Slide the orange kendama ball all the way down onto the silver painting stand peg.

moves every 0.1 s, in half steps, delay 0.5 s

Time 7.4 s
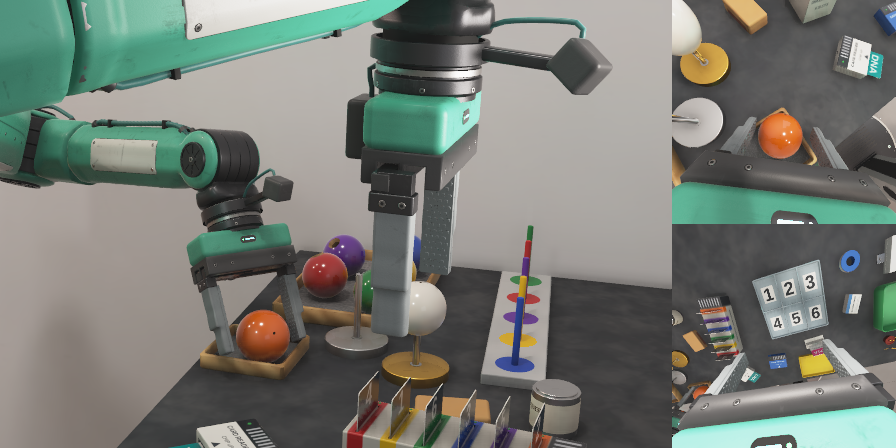C516 R520554406500600500470500405110e447512348 L490610520527587458416500446080e403571601

hold
L497498501508504505500
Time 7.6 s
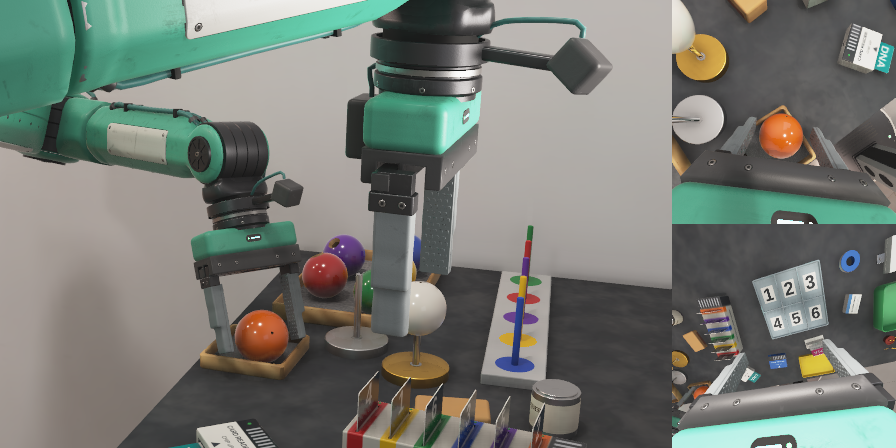C516 R520554406500600500470500405110e447512348 L489610520521592467416500446080e411564603

L498500503520506510500
L497500505525506514500
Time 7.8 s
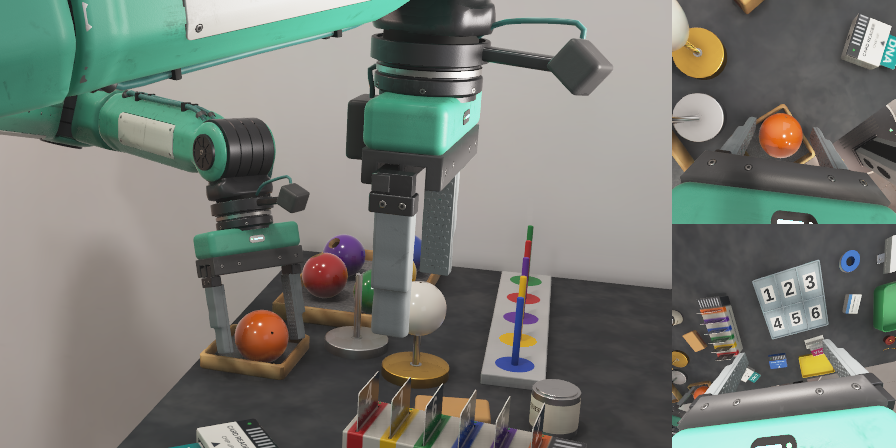C516 R520554406500600500470500405110e447512348 L489610520518594472416500446080e415559603

L495502508526506515493
L495502508526506515500
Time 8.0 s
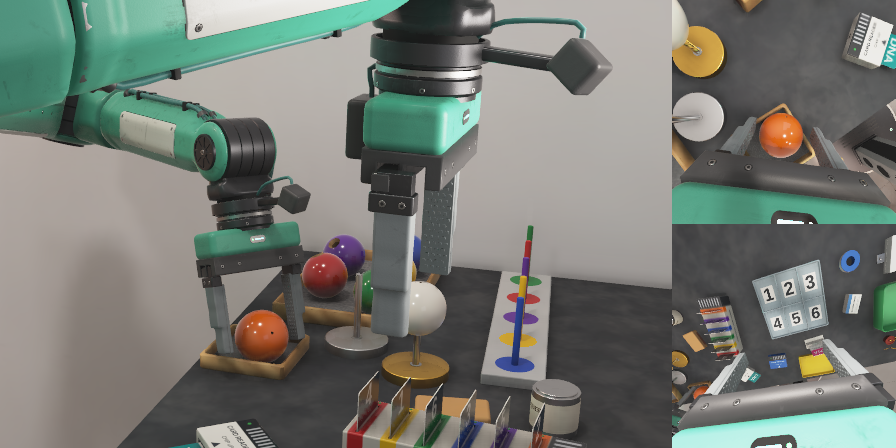C516 R519554406500600500470500405110e447512348 L489610520518594472416500446080e415559603

L496502507524506515500
L496500502518504512500
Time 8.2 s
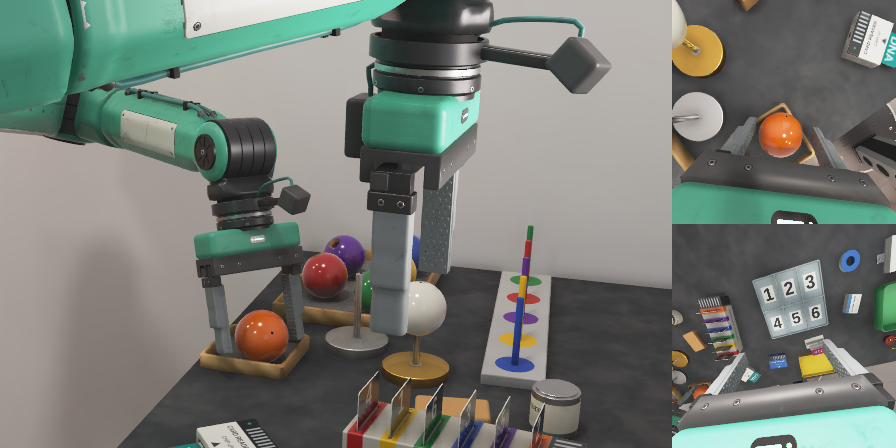C516 R519554406500600500470500405110e447512348 L489610520516595474415500447080e418556603

L496498500512502508500
L497498501
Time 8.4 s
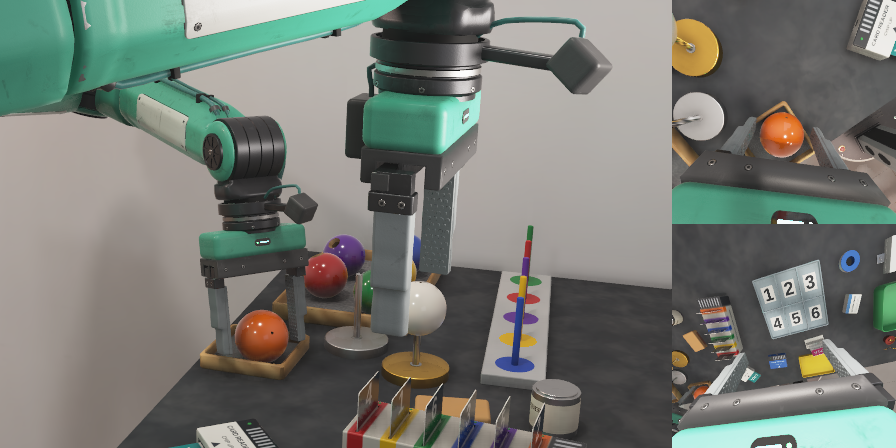C516 R520554406500600500470500405110e447512348 L489610521511598483414500449080e426546603

hold
hold
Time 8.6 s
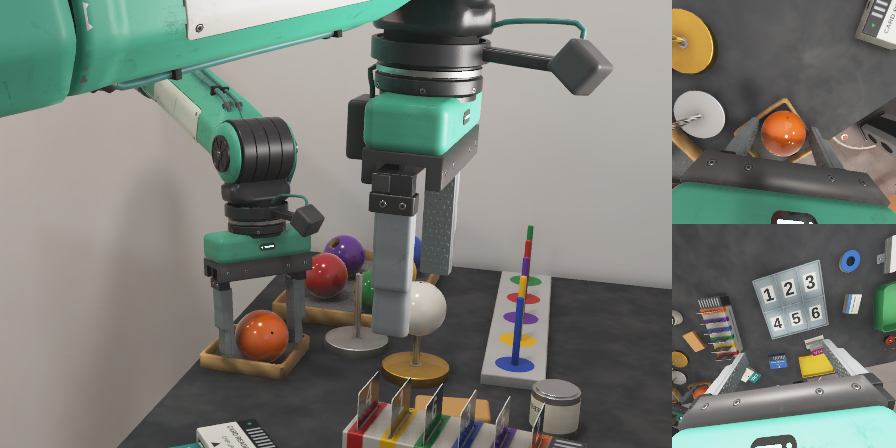C516 R520554406500600500470500405110e447512348 L489611522505600493413501451073e435532600

L498496499500500500460
L497496498501500498460
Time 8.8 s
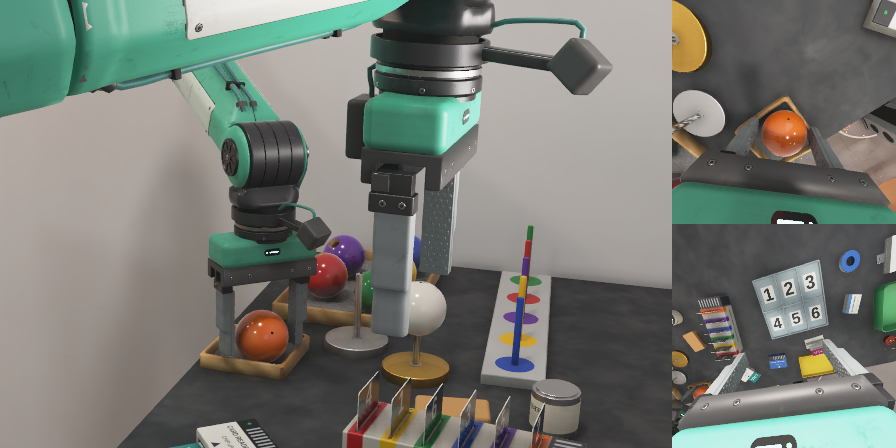C516 R520554406500600500470500405110e447512348 L489611522500600500412500452073e442521595

L497498498501500498460
L497498501500500500490
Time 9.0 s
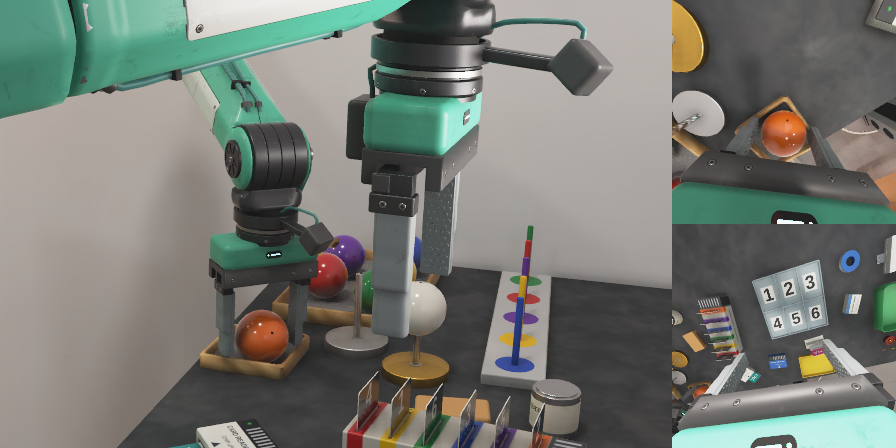C516 R520554406500600500470500405110e447512348 L489611522498600502412500452073e444519594

L497494501500500500490
L500470500493500496490e471526519
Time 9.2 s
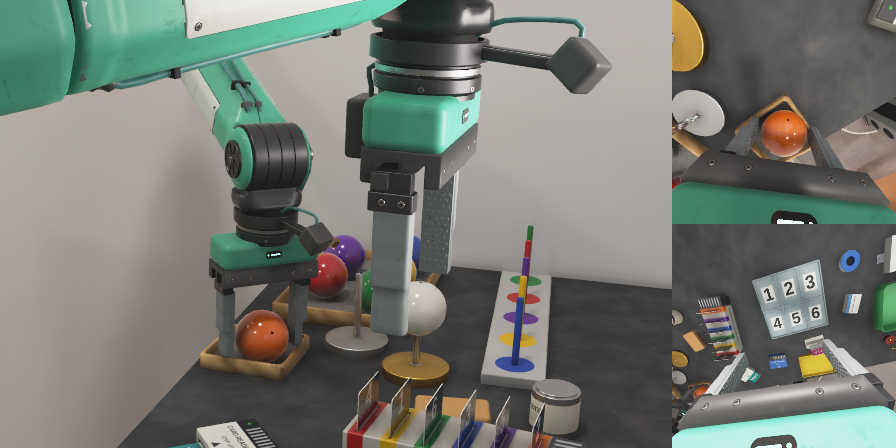C516 R519554406500600500470500405110e447512348 L489611522498600502412500452073e444519594

L504442498485500490500e439570539
L506430502477498488500
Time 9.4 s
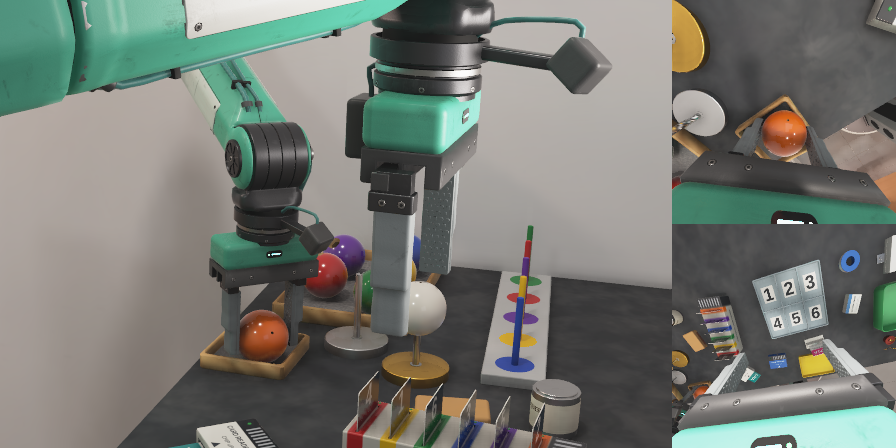C516 R520554406500600500470500405110e447512348 L489611522499600502412500452059e444519594

L512430503472498484500
L522438507471498482500
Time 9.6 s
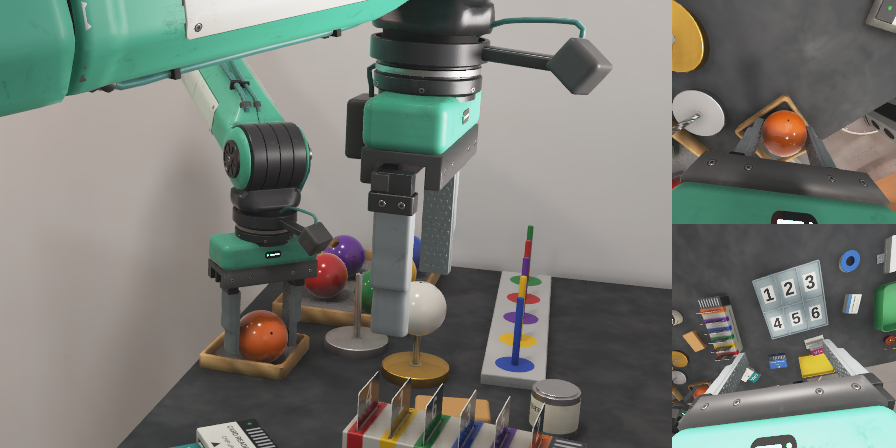C516 R519554406500600500470500405110e447512348 L489611522499600502412500452059e444519594

L527446510471498482500
L531456515470498480500
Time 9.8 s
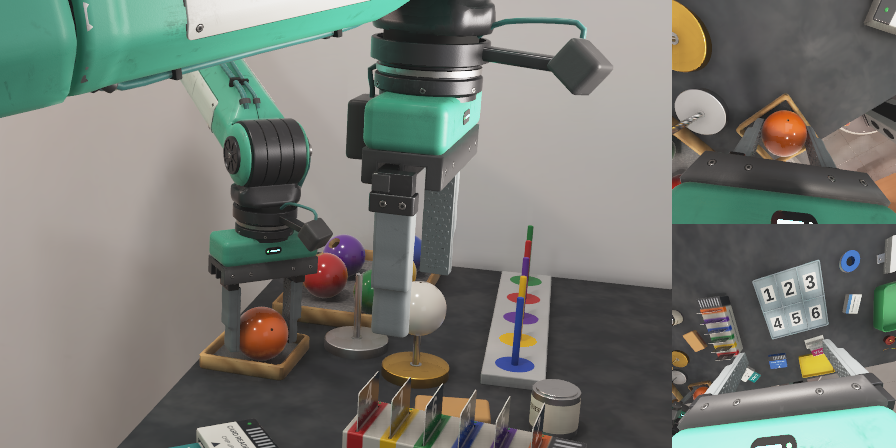C516 R520554406500600500470500405110e447512348 L489608522500600500412500452059e441522596

L534464517470498480500
L539470521469498482500
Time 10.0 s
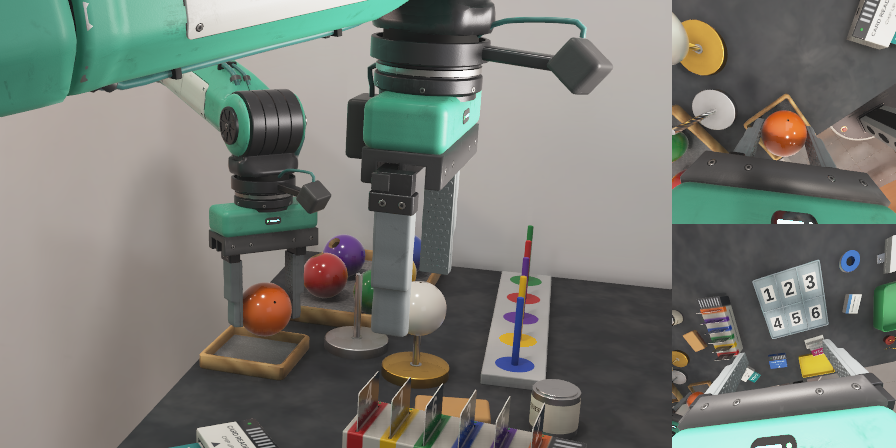C516 R519554406500600500470500405110e447512348 L490601522505600492412500452059e432536601

L542474523469496482500e476552485
L544482524470496480500
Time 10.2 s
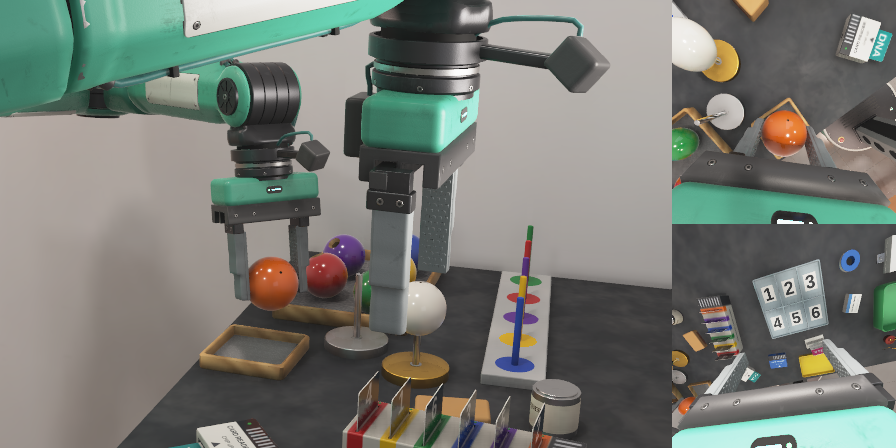C516 R519554406500600500470500405110e447512348 L492594523511597481413501451059e424553603

L545488527471498482500
L543494525470498480500
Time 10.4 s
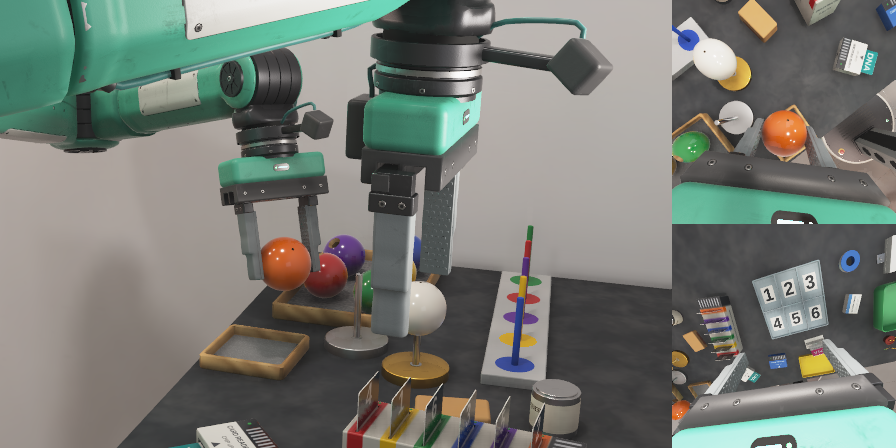C516 R520554406500600500470500405110e447512348 L496589525518593470413501451059e419564601

L539498521470496480500
L534502517470496480500
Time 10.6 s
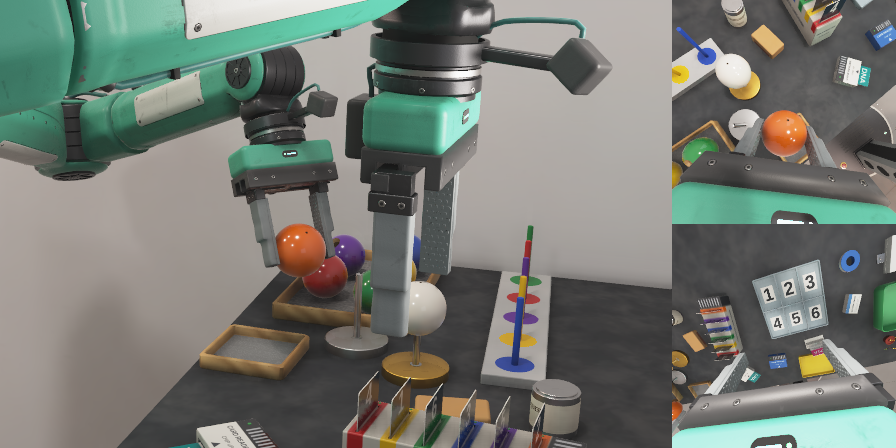C516 R519554406500600500470500405110e447512348 L500586527524588459413501450059e415572599

L527504513473498483500
L518506509478498486500
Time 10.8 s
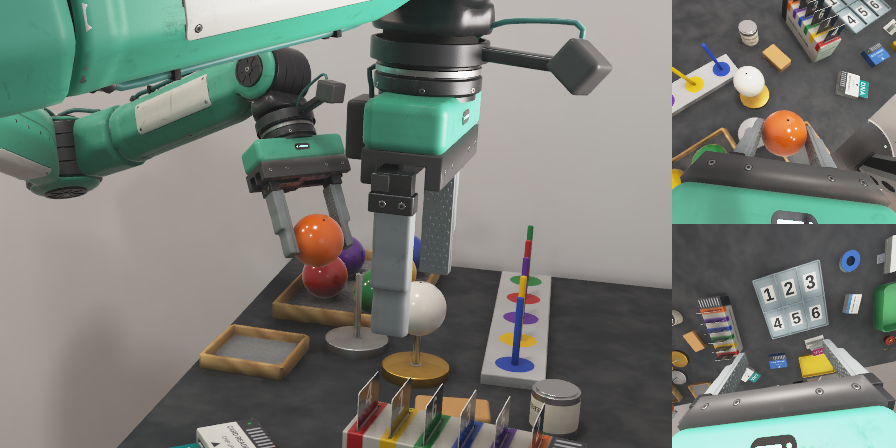C516 R520554406500600500470500405110e447512348 L505584530531580449414501449059e412578598

L508506505487498491500
L502502501493498496500
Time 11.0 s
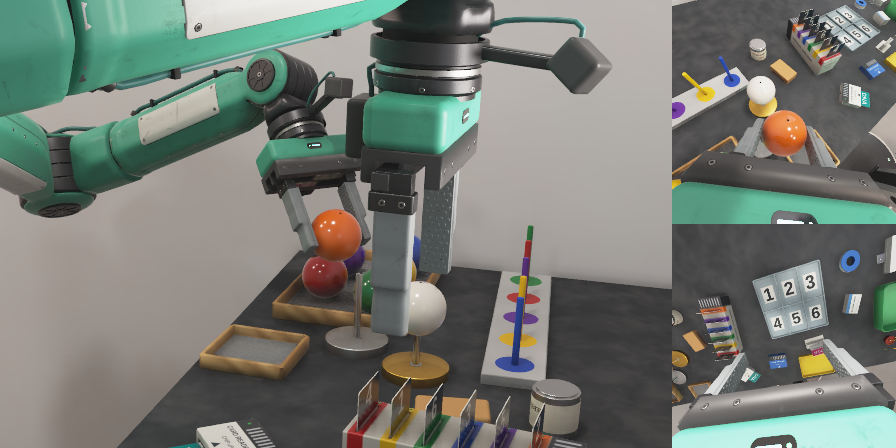C516 R520554406500600500470500405110e447512348 L510584533536572440414501448059e411584595

hold
hold
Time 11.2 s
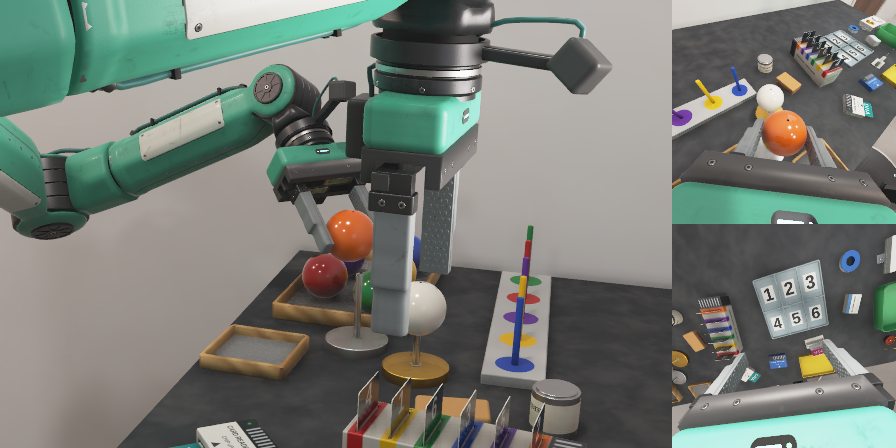C516 R520554406500600500470500405110e447512348 L514584535542561433415501447059e409590591

hold
L497498498
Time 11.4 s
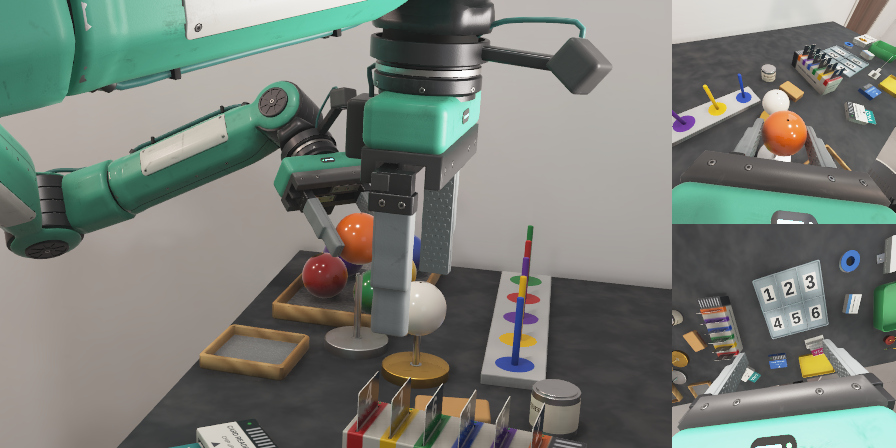C516 R520554406500600500470500405110e447512348 L517585536545553428415500447059e408595588

L496502500
L496506500
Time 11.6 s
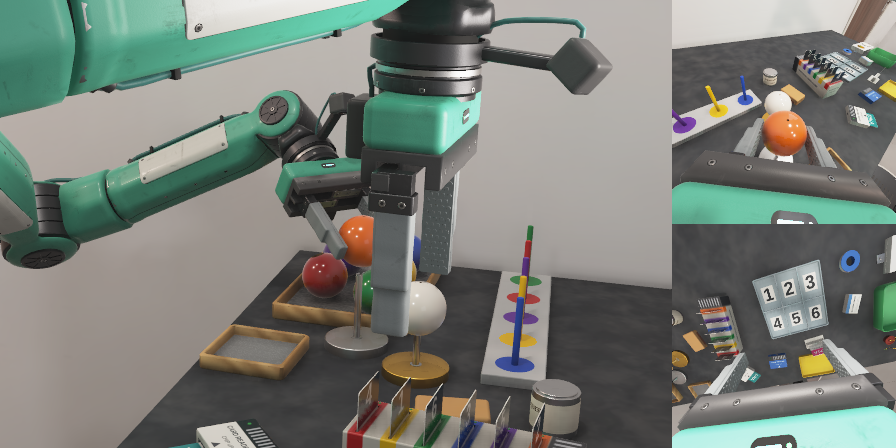C516 R520554406500600500470500405110e447512348 L517586537547550427416500446059e407597586

L496508500
L496508500
L496508500
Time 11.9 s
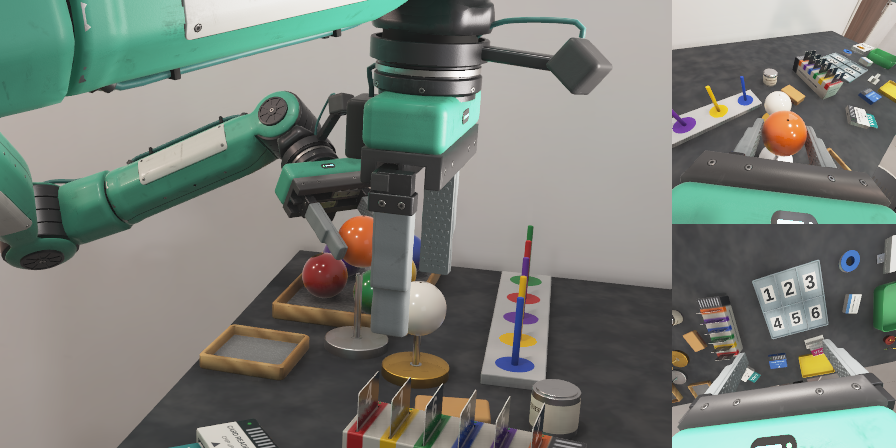C516 R520554406500600500470500405110e447512348 L517586537547550427416500446059e407597586

L498508499
L498508499
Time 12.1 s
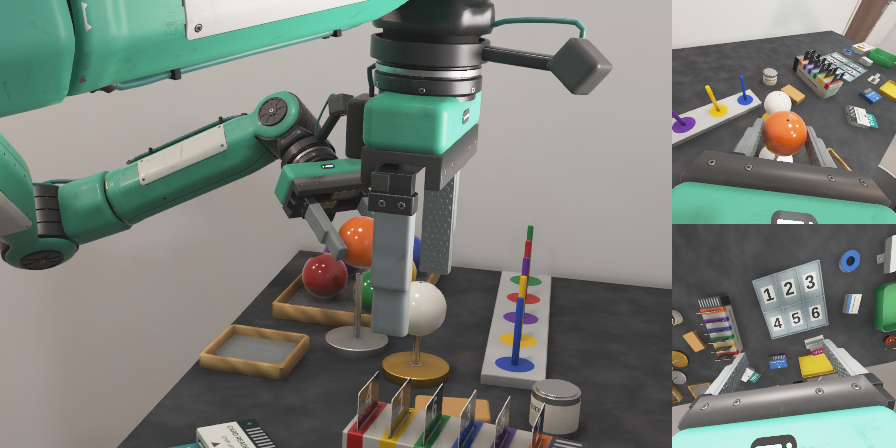C516 R520554406500600500470500405110e447512348 L517586537547550427416500446059e407598586

L498508499
L498508499
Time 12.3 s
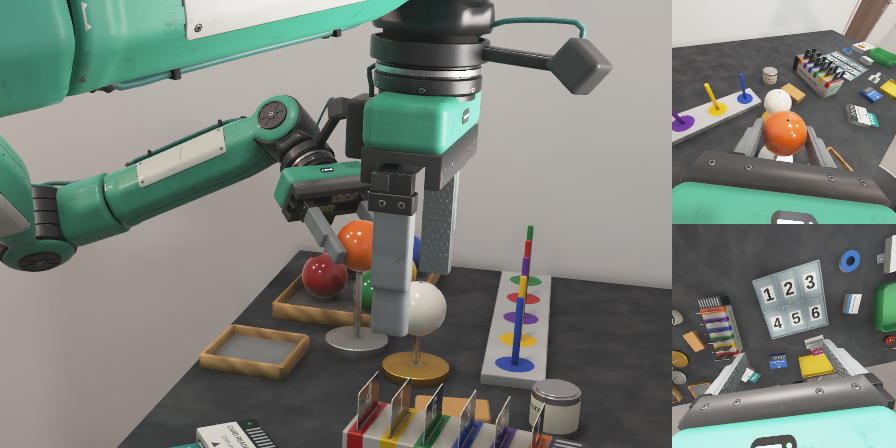C516 R520554406500600500470500405110e447512348 L517587537547550427416500446059e406598586

L497506498
L496506500
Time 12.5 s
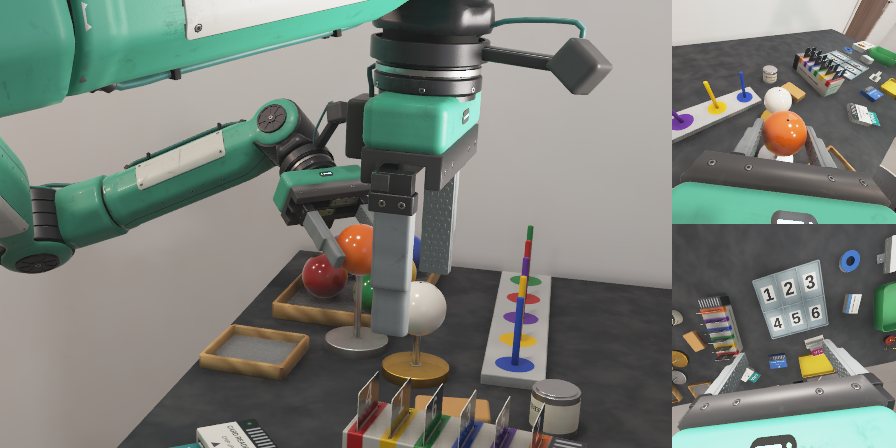C516 R520554406500600500470500405110e447512348 L517589537547550427416500446059e406599586

L497508501
L498510499
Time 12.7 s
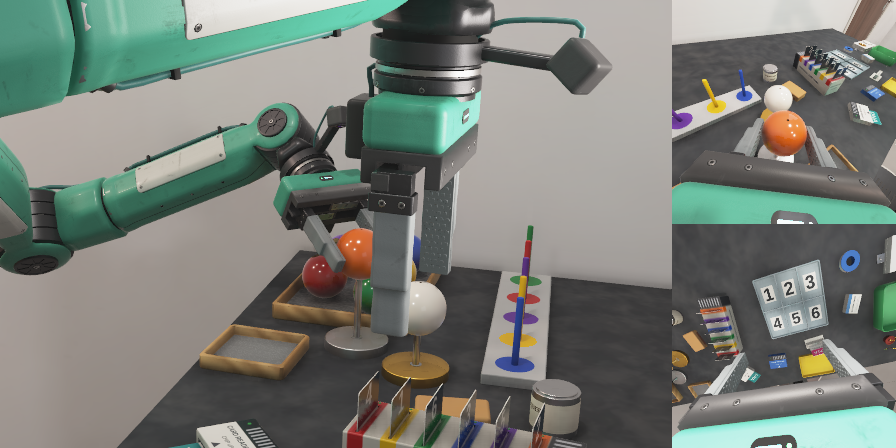C516 R520554406500600500470500405110e447512348 L517590537547550427416500446059e406599585

L498508499
L497508498
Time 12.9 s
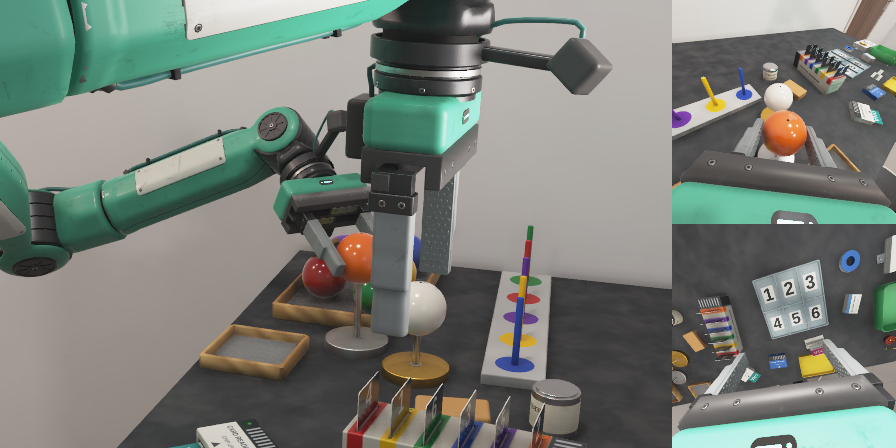C516 R520554406500600500470500405110e447512348 L517591537547550427416500446059e405600585

L497508498
L497508498
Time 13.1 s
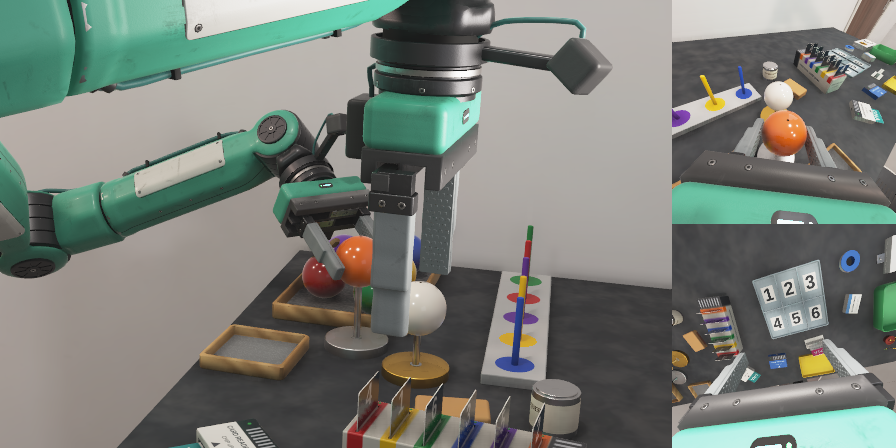C516 R520554406500600500470500405110e447512348 L517592537547550427416500446059e405600585

L498508499
L497508501
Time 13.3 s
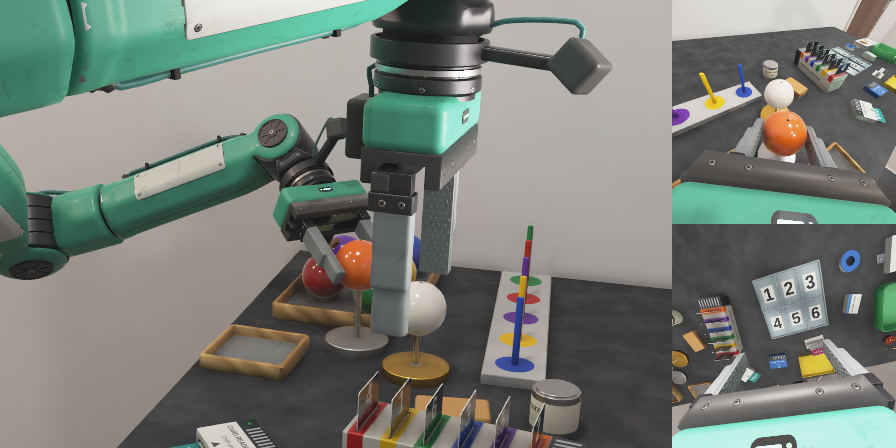C516 R519554406500600500470500405110e447512348 L517593537547550427416500446059e405600584

L497508501
L498508499
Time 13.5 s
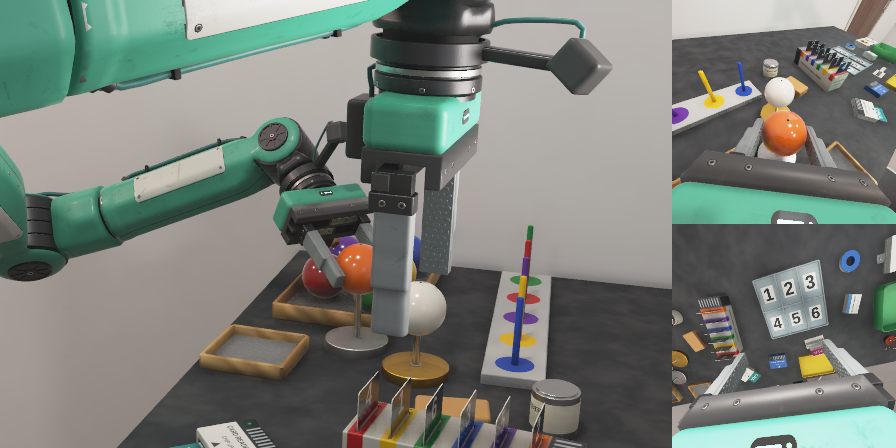C516 R520554406500600500470500405110e447512348 L517595537547550427416500446059e404601584

L497508498
L497506498
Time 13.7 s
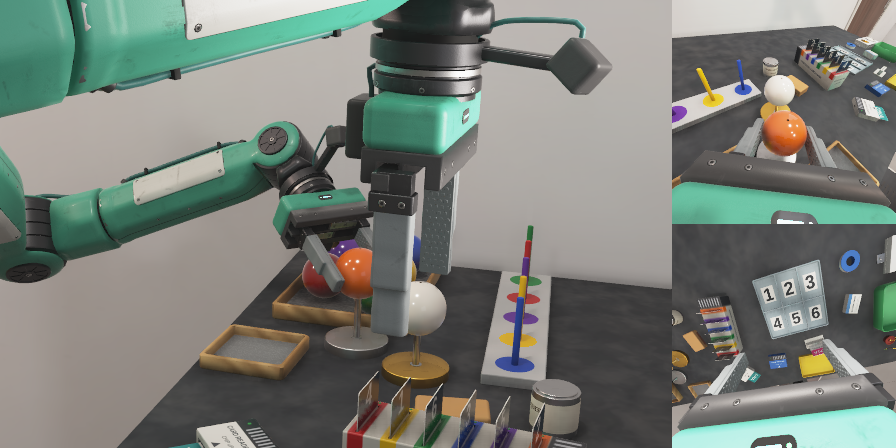C516 R520554406500600500470500405110e447512348 L517596537547550427416500446059e404601584

L498506499
L498508499
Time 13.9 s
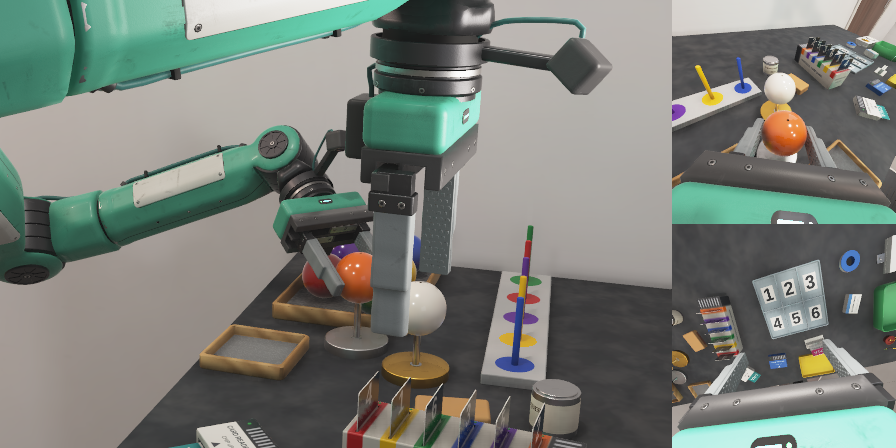C516 R520554406500600500470500405110e447512348 L517597537547550427416500446059e404602583

L498498499
hold
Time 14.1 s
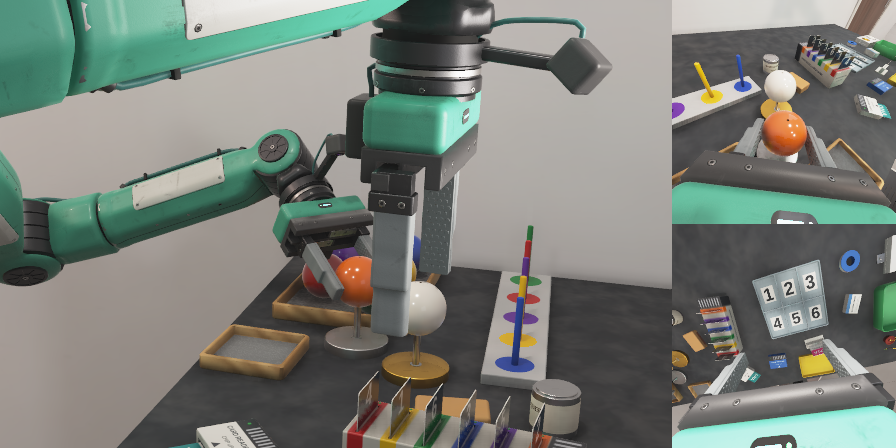C516 R519554406500600500470500405110e447512348 L517598537547550427416500446059e403602583

hold
hold
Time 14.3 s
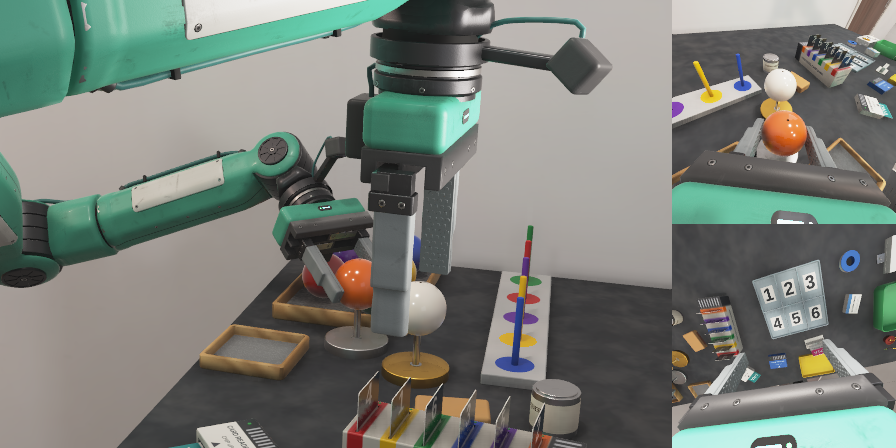C516 R519554406500600500470500405110e447512348 L517599537547550427416501446059e403603583

hold
hold
